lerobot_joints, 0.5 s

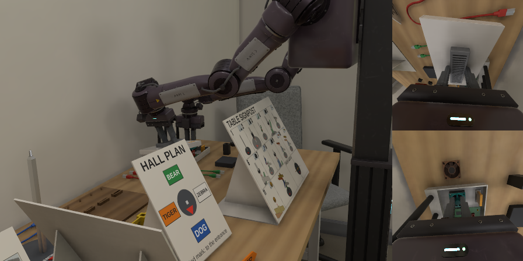R joints 30 -5 -8 53 3 -83 92, 594 -139 40, 0 0 -100, -100 -8 0, 13. L joints 43 -11 23 40 -73 -96 148, 562 71 112, -18 -31 -93, 98 -16 -14, 35. Torso joints 861. Base. Camera -179 1246 484, 46 -86 -24, -88 -47 -3
{"right_j1.pos": 30.4, "right_j2.pos": -5.3, "right_j3.pos": -8.1, "right_j4.pos": 52.6, "right_j5.pos": 3.4, "right_j6.pos": -83.2, "right_j7.pos": 91.6, "right_grip.pos": 11, "left_j1.pos": 42.9, "left_j2.pos": -10.5, "left_j3.pos": 22.7, "left_j4.pos": 39.7, "left_j5.pos": -72.8, "left_j6.pos": -96.4, "left_j7.pos": 147.8, "left_grip.pos": 32, "t1.pos": 860.7, "forward.pos": 0.0, "left.pos": 0.0, "turn_left.pos": 0.0}

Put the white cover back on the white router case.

{"right_j1.pos": 31.3, "right_j2.pos": -5.4, "right_j3.pos": -7.8, "right_j4.pos": 49.4, "right_j5.pos": 3.4, "right_j6.pos": -80.8, "right_j7.pos": 91.4, "right_grip.pos": 0, "left_j1.pos": 43.1, "left_j2.pos": -10.3, "left_j3.pos": 22.3, "left_j4.pos": 39.3, "left_j5.pos": -72.4, "left_j6.pos": -96.0, "left_j7.pos": 147.5, "left_grip.pos": 0, "t1.pos": 860.6, "forward.pos": -0.1, "left.pos": 0.2, "turn_left.pos": 0.0}
